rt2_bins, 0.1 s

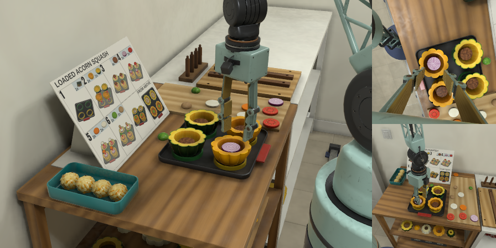R 207 -471 104, 0 0 -100, 67 -75 0, 65. Base. Camera 424 618 713, -6 -88 -48, -100 7 0

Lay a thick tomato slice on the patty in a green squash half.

0 117 115 129 128 128 128 161 128 128 128
